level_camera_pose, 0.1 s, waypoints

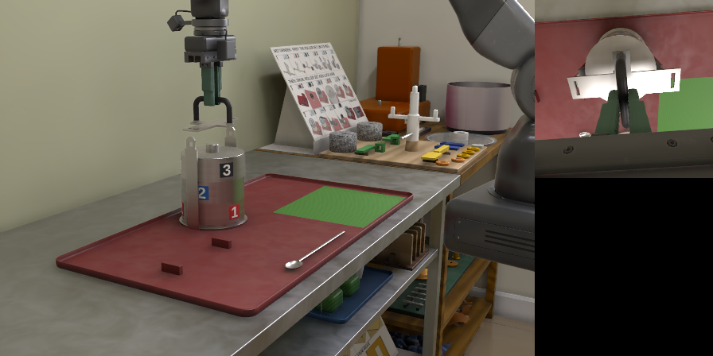R -107 158 1264, 0 100 0, 49 0 87, 10. Base. Camera 406, 0 24 97, 100 0 0
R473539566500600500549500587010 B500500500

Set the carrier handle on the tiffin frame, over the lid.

R473540565500600500549500587000 B500499500
